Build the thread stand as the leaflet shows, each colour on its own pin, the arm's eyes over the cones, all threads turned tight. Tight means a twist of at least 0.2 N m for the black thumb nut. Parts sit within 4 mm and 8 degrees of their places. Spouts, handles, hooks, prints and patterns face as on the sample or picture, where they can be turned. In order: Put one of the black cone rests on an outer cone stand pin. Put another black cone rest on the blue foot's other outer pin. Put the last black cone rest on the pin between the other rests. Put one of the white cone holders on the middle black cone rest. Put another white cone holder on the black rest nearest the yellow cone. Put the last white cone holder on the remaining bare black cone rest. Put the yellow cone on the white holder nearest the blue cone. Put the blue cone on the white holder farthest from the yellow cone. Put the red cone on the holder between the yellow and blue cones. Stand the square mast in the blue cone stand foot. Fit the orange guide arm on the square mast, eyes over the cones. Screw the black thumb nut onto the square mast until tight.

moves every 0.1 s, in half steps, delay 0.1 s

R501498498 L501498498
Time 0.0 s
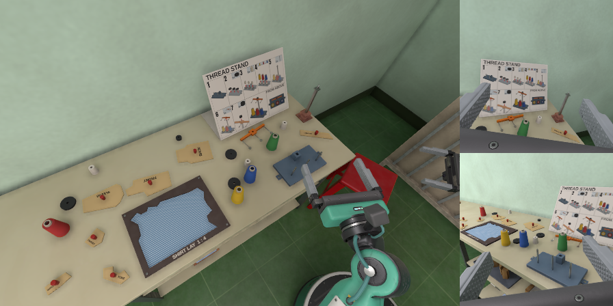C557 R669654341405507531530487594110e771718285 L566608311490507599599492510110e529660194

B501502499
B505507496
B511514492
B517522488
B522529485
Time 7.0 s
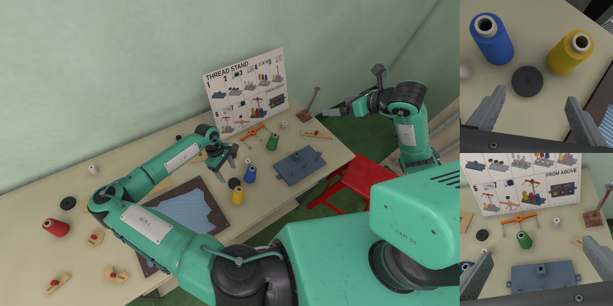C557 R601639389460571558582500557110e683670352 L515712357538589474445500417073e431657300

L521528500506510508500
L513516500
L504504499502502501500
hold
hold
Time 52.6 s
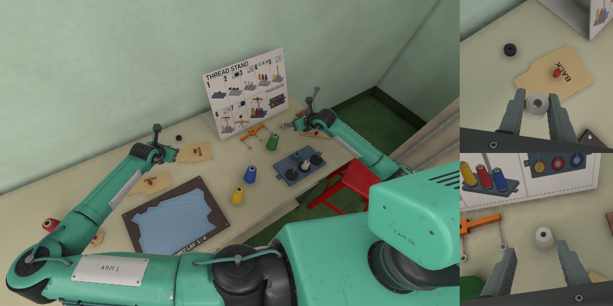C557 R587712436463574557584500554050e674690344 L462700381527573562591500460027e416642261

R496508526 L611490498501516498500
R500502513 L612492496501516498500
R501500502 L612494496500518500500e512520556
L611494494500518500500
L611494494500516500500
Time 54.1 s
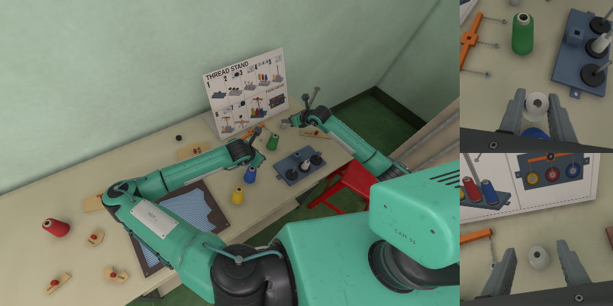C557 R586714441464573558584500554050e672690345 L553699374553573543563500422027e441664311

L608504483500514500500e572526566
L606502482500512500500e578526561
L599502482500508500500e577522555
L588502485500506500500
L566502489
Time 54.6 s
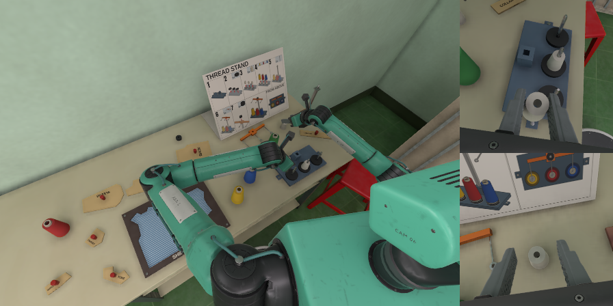C557 R586714441464573558584500554050e672690345 L579700370557573537555500416027e457669325

L545500491
L523500494
hold
hold
hold
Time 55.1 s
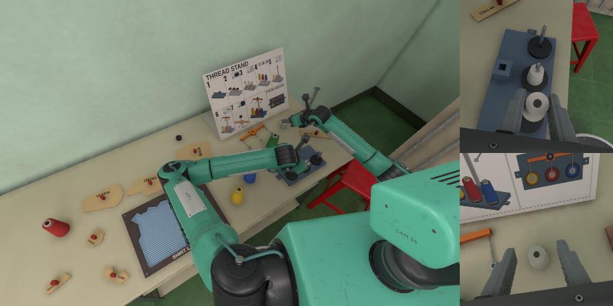C557 R586714441464573558584500554050e672690345 L590701368558573536553500415027e467672330

hold
hold
R497496497 L497498497
hold
hold
hold
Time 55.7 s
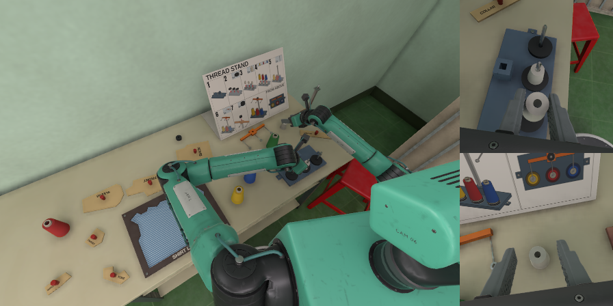C557 R586714441464573558584500554050e672690345 L589701368558573536553500415027e466672330

R498506499 L497508497
R497512503 L495518496
R494520505 L497520497
R493526504 L499520498
R495530503 L499524498
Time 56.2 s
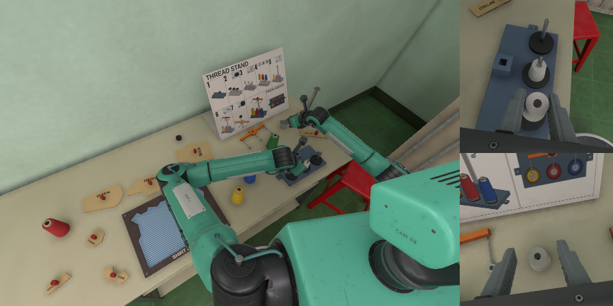C557 R585718442463573557584500554050e671691345 L589704368558573536553500416027e466674328

R497528503 L499532498
R497524503 L499548498
R498520501 L499556498
R498514499 L499548498e502518488
R499510498 L499534498
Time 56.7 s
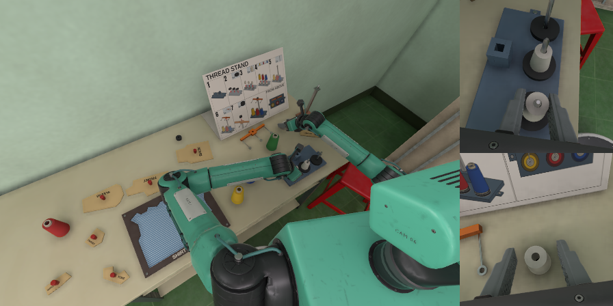C557 R584725443464573558584500554050e668693344 L588717368558573536554500416027e466680324

R499506498 L499516498
hold
hold
hold
R501496498500500500471 L501500498500500500511
hold
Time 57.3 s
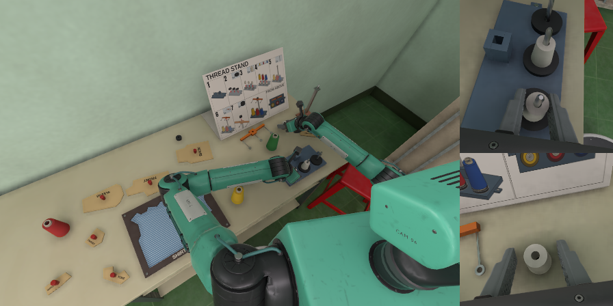C557 R584727443464573558584500554049e668693344 L588719368558573537553500416027e466681323

hold
hold
R499492498 L499490498
R499480498500500500492 L499476498
R501464498 L501456498
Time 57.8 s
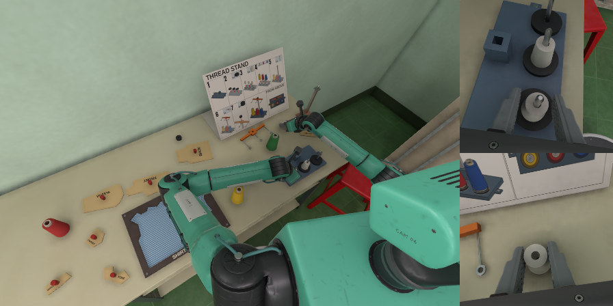C557 R584725443463573558584500554028e668693344 L588718368558573536553500415038e466681323

R504448495 L501438498
R508438486 L491432495500502500500e488458519
R515432471 L476438489500504500500
R524438455 L452450479499508502500
R532450443 L431460466499512502500
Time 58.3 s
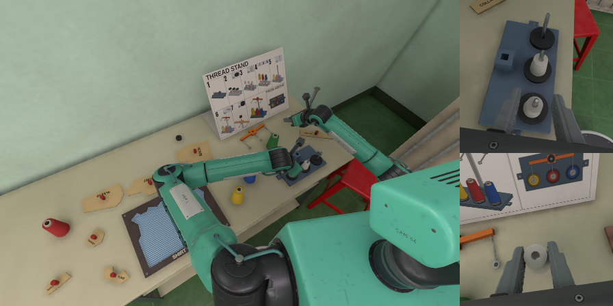C557 R587709438464573558584500554027e675689344 L583702366558573534551500414038e460671326

R539464434 L416472460499514502500
R540474429 L410482458498514501500
R544484425 L408490459497514503525e415454435
R545488426499500502500 L406494459499516504500
R546492424 L406498457499516504500
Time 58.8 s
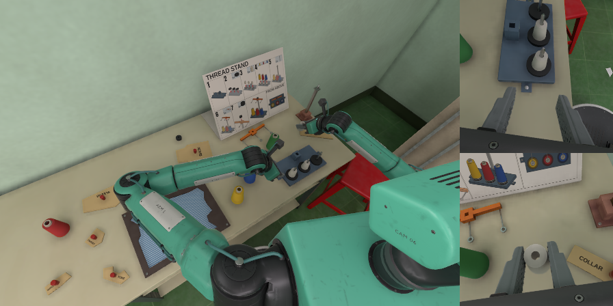C557 R598703421463573558584500554027e688688337 L561698356560575527540500408060e442662313

R544494424 L406502457498516501500
R544496424 L406502457498516501500
R544498425e561476450 L408504458499514504500
R542498431e558472453 L412506459499514504500
R538498438e549472456 L419506463498512501500
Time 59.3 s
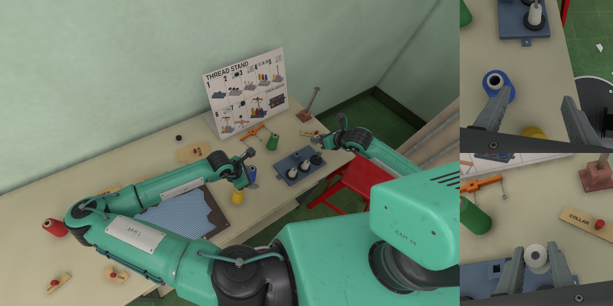C557 R611702398463573558584500554027e709682320 L533699344562577517526500403063e421649283

R530500450 L434506470499508502500
R521500467 L452504479499504502500
R512500481 L472502487
R507500492
hold
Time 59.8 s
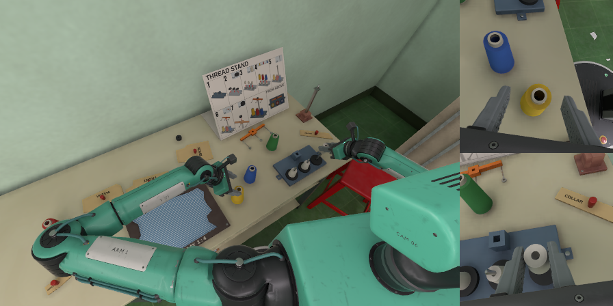C557 R616702390463573558584500554027e716678313 L521700340562577514522500402063e417645271

L501500498
hold
R499502498 L503502497
R499512498 L509508497
R501518498 L516516496500502500500
R501518498 L522526496
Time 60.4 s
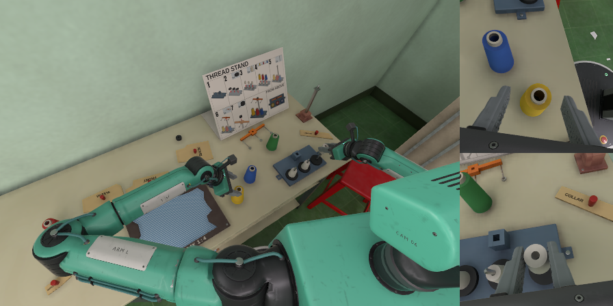C557 R616704390463573558584500554027e715679312 L523701339562577514522500402063e418646273

R501522498 L520536498
R501530496 L513540498
R501540496 L507538496e508512515
R501552498 L505532497
R501552498 L502524499
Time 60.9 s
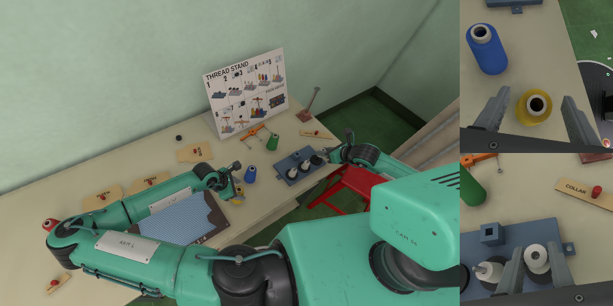C557 R616711390463573557584500554027e715681310 L526711339562577513521500402063e419650276

R501542498 L502518499
R501524498 L501510498
hold
hold
hold
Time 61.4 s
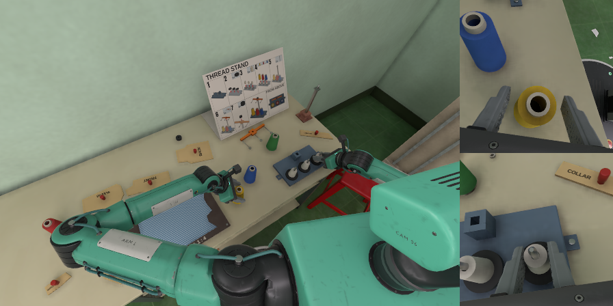C557 R616720390463573558584500554027e714685307 L527715339562577513521500402063e420652277

hold
hold
L502498501
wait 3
R501500498500502500511 L501500498500500500473
hold
R501500498500500500500
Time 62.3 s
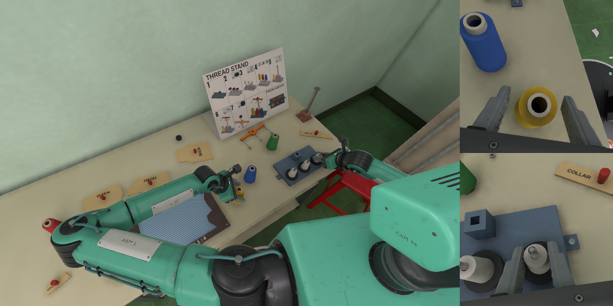C557 R616721390464573558585500553038e714685307 L527715339562577513521500402051e420652277

hold
hold
hold
R499492498 L501488498
R501480498 L502474499
R501464498e504482514 L510454503502496501500
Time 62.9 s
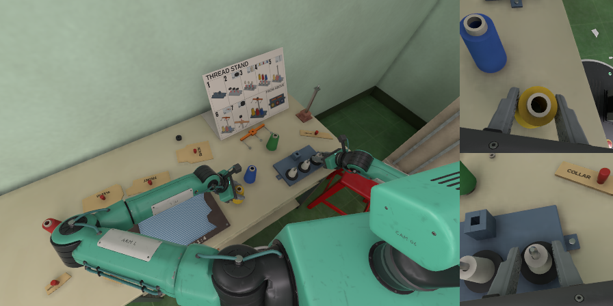C557 R616719390463573558585500553038e714684308 L527713339562577513521500402042e420651277

R500448500 L524436509500492500500
R501440504 L542426519500488500500
R502442513500502500500 L558426528500484500500
R500450534502506501500 L569430534502480501500
R500458556503510503500 L575434535502478501500
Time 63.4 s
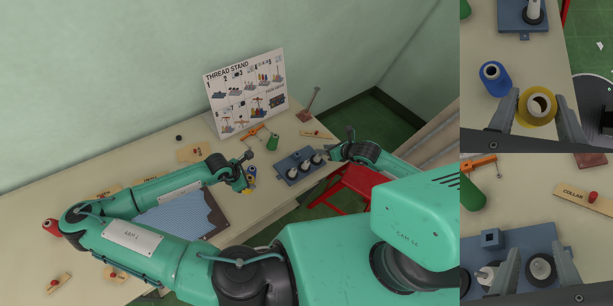C557 R616706393464573559585500552038e715680312 L537696344560578520532500405042e422650285

R500466569503512503500 L578442538500478500500e550500603
R499476566504510501500 L584456540500478500500
R498484556502506501500 L590472542500478500500
R500490540502504501500 L592486541502478499500
R500492521 L592496541502478499500
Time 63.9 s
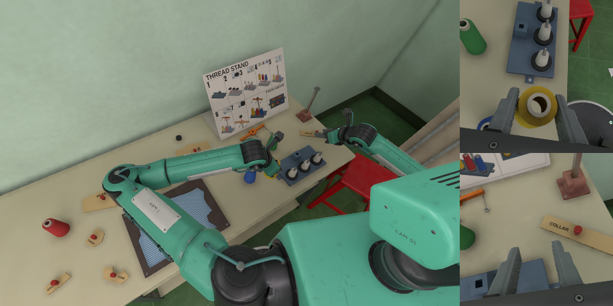C557 R616699410468571563589500545038e707683322 L560685355554578531550500414042e438652313

R500494506 L590506540500478500500e596522582
L586514539500480500500e596520569
L579518535502482501500e588524554
L565518526502488501500e572522539
L545514518e549516523
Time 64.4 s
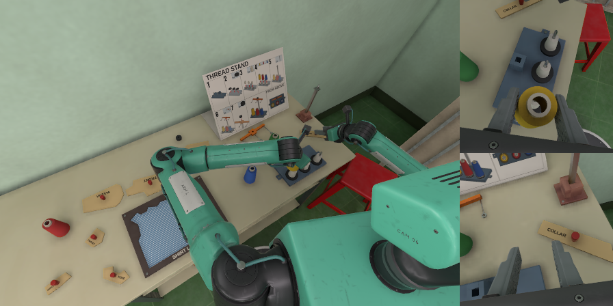C557 R616699412468571563590500545038e706683323 L584688366547578541565500424042e464658334

L524510509501498498500e526508510
Le510502503
R497498497
hold
hold
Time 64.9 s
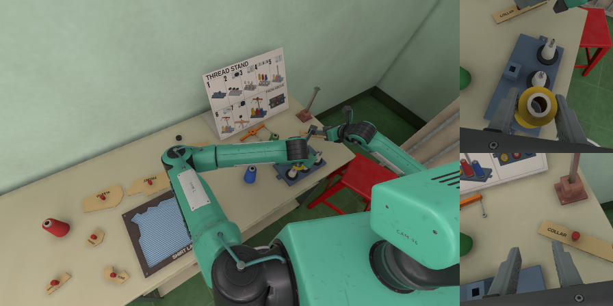C557 R616699412468571563590500545038e706683323 L589690368547578542566500425042e471660337

hold
hold
L497498497
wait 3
L497512497
L497526497
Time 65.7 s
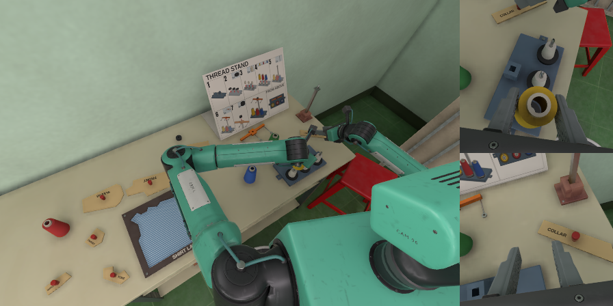C557 R616699412468571563590500545038e706683323 L589691368547578542566500425042e471661337

L497542497
L497554497
L497560497
L499554498
L499540498
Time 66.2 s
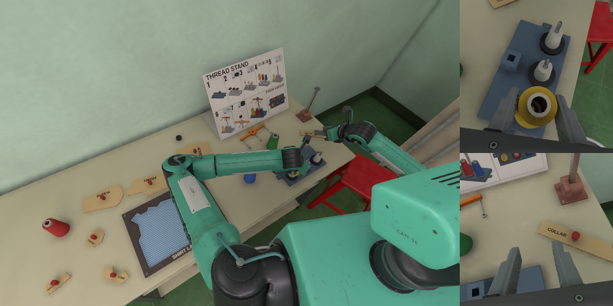C557 R616699412468571563590500545038e706683323 L589705368547578542566500425042e470670333

L497528495
L497512497
hold
hold
L498500499499500502512
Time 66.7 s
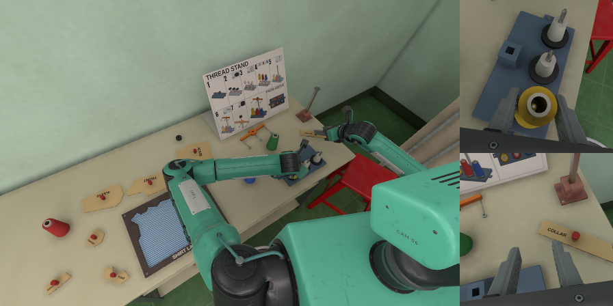C557 R616699412468571563590500545038e706683323 L589709368547577542566500425042e470672332

hold
hold
hold
R497496497500500500524 L499494498
R490496493 L499480498
R481496486 L499464498e499478510
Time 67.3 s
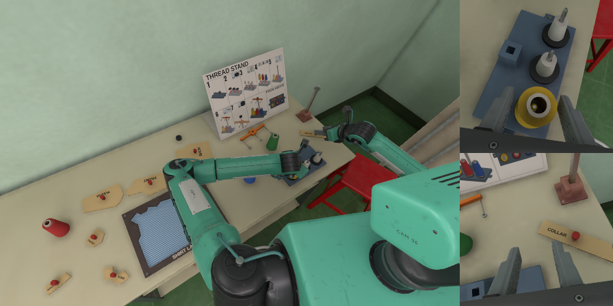C557 R616699412468571563590500545046e706683323 L589709368547578542566500425054e470672332

R469494478500496500500 L494448498e494468513
R458492473501492498500 L483438495e485464508
R447492467499486498500 L453444490500496500500e459466492
R437492460498482499500 L422454487e432468471
R434492457498480499500 L402470485500494500500e414472453
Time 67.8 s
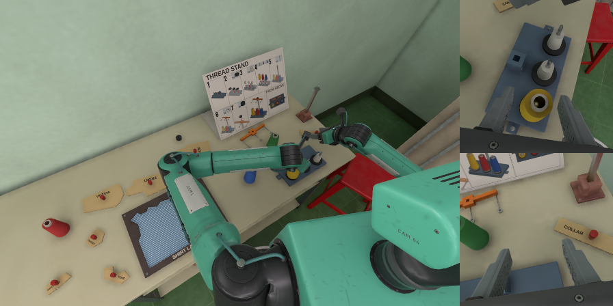C557 R607698406465571561587500550062e702686326 L584696367546578542567500426054e466664333

R434492457499478498500 L395478483500492500508e410476439
R434496457497478497500 L393486482499490502500e412476432
R434496457496478499500 L391488481498488501500e415478422
R436496457498478499500 L391488481498488501500e419472417
R436496457499478498500 L391490480499488502500e423470410
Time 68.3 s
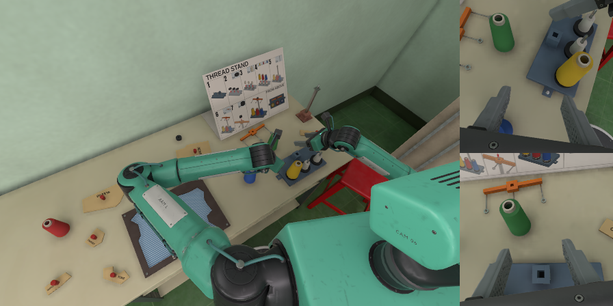C557 R587697394454573550574500568062e692689333 L552690363542579546574500433062e437655311

R436496457499478498500 L393490482499486502500e430470406
R436498457498478499500 L393490482498486501500e436466401
R438500456496478499500 L393490482498488501500e443462397
R438500456497478497500 L393490480499488502500e450464391
R436500457499478498500 L393490480500486500500e460462390
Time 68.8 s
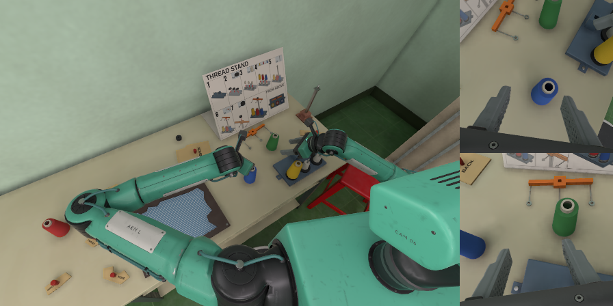C557 R571697383447575539560500580062e683691338 L525688359536580549581500441062e423647289

R436502457499478498500 L394492478500486500500e470460391
R440504457499478498500 L394494476498488501500
R440504457498480499500 L395496474498488501500
R440504457498480499500 L395496472499488502500
R443504460501480498500 L395496472499486502500
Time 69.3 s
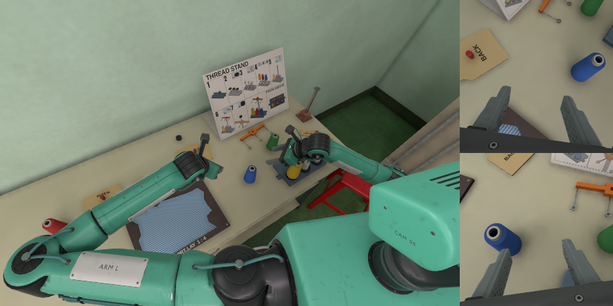C557 R551698371441577526540500592062e666694344 L492686353529580553588500452062e415634251

R450504464501486498500 L396498471498486501500
R459504471500492500500 L397500469498488501500
R469502478500494500500 L397500469499488502500
R480502483 L397502467499486502500
R492500491 L398504465498486501500e517478436
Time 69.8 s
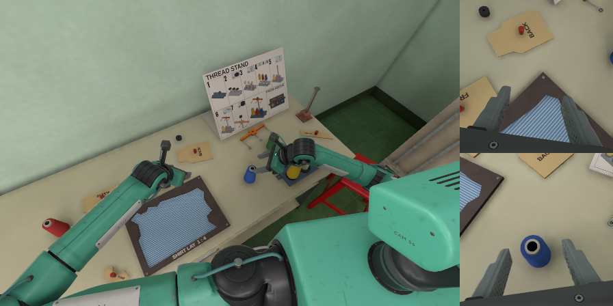C557 R539699363440578520530499595062e656695346 L463687345521581555593500464062e418623228

L398504465498488501500
L398504463498488499500
L401508462498486499500
L401508462499486502500
L399508461499488502500e514492469
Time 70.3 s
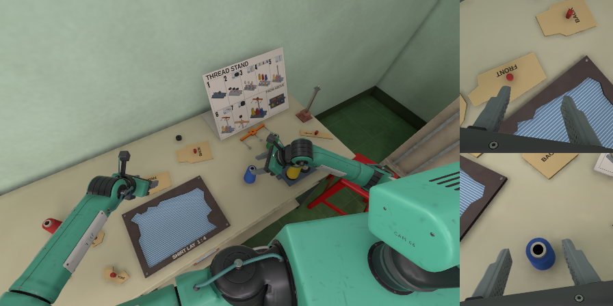C557 R538699362440578520530500595062e656695346 L434689336514582556597500476062e423618214

L400508459498488501500e511496476
L402508458498486501500e510496482
L402512458498486501500e507502483
L402512458499488502500
L403512456499488502500
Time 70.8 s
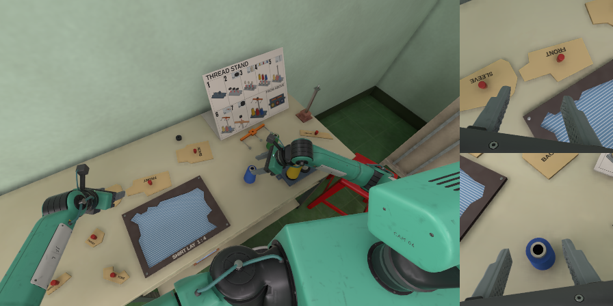C557 R538699362440578519530500595062e656695346 L409692326508583555599500487062e425617209

L403512454498486501500
L403512456498486499500
L403512456500488500500e493518508
L405514456499490502500e493520510
L405512455498492501500e491518516
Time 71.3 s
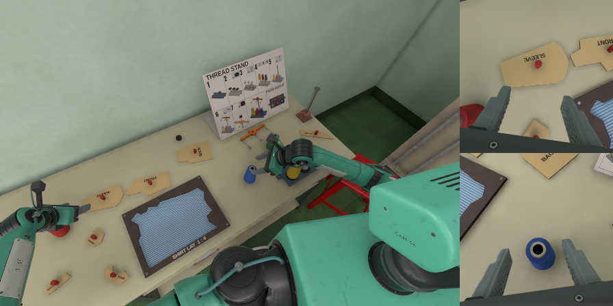C557 R538699362440578520530500595062e656695346 L378697314501583555600500499062e425620208

L411512456498492501500e487518523
L421510464e486516527
L440506471e489512524
L460502481500498500500e492510519
L482500490e494508513
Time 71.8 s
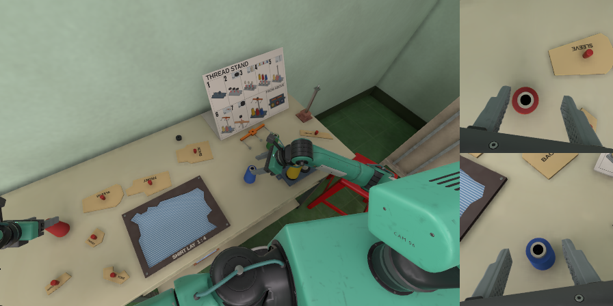C557 R538699362440578520530500595062e656695346 L358700305498584554600500503062e423623213

hold
L502496499
hold
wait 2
L504498499
R504498499 L506496500
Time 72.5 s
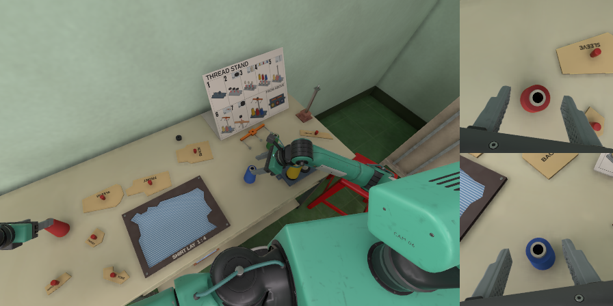C557 R538699362440578520530500595062e656695346 L355700304498584554600500504062e422624214

hold
hold
hold
R496510501
R489522503
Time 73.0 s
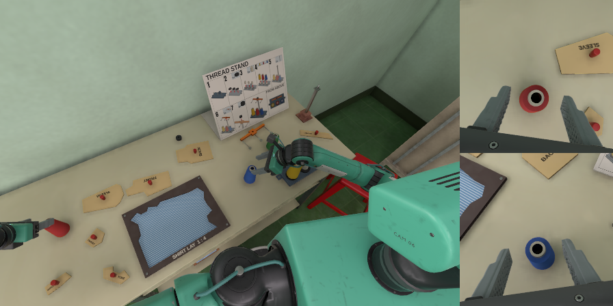C557 R538700363440578520531500595062e656696346 L355700304498584554600500504062e422624214

R484536504
R484548504
R489548503
R496542501
R500532500
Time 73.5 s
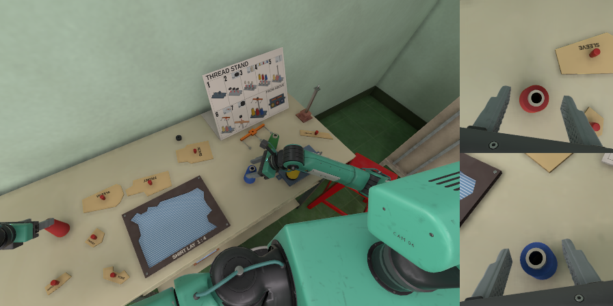C557 R534711364440578519530500595062e655699343 L355700304498584554600500504062e422624214

R502522499
R502510499
hold
hold
R501498498500500500474
hold
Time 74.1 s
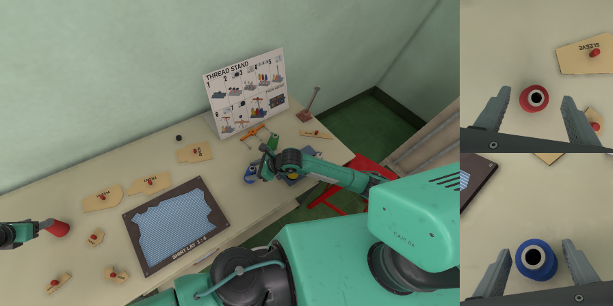C557 R534715364440578519530500595062e655701341 L355700304498584554600500504062e423624214

hold
hold
R502494499
R504480499499500502493
R506462502499502502504
R521442515500506500500
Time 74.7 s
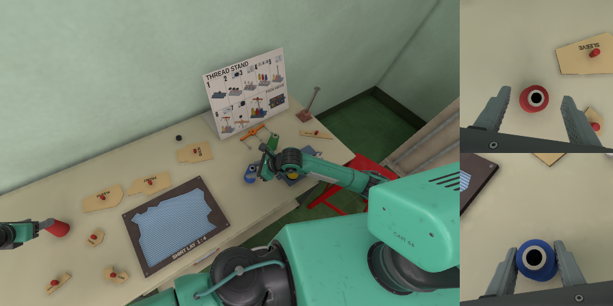C557 R534714364440578519530500595043e655700342 L355700304498584554600500504062e423624214

R537426528500510500500
R556426542500518500500
R568432550500522500500
R576436554500524500500
R580442553500526500500
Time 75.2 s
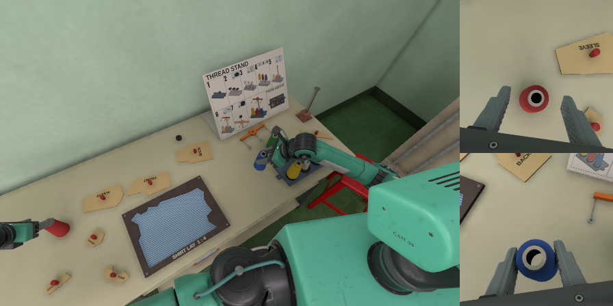C557 R545697373443578526542500591043e661693347 L355700304498584554600500504062e423624214

R585452549500526500500
R593462545500526500500
R602474537500526500500
R606484530500526500500
R609494520502526501500
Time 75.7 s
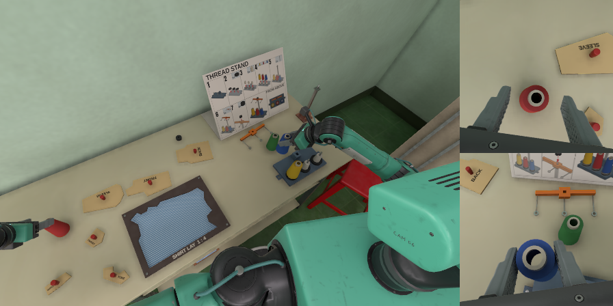C557 R570685386451578539563501577043e677686346 L355700304498584554600500504062e423624214

R610502517502526499500
R612510511501526498500
R609514506500526500500
R604518502500522500500 L502498499
R594520499500516500500
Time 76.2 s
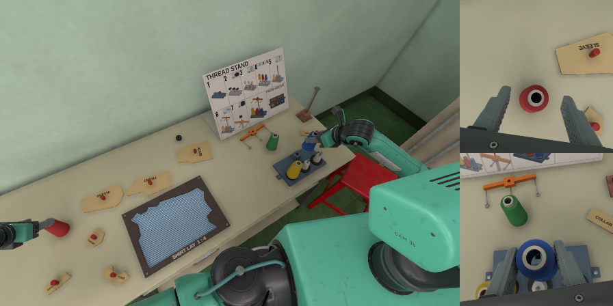C557 R602687391463577551582500558043e704681328 L355700304498584554600500504062e422624214

R571516499500510500500
R549510498500506500500
R524504497
hold
hold
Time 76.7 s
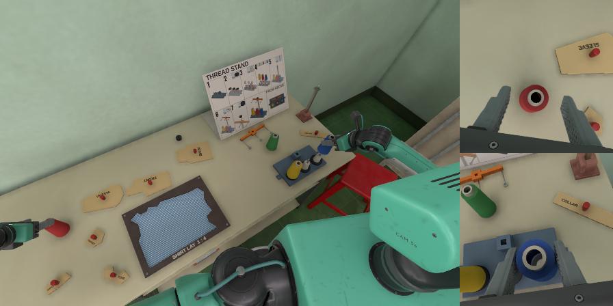C557 R616691391467578554585500552043e713677320 L355700304498584554600500504062e422624214

R502510501 L504508501
R502524501 L505520506
R502542499 L503536509
R501554496 L503546509
R501556496 L502544507
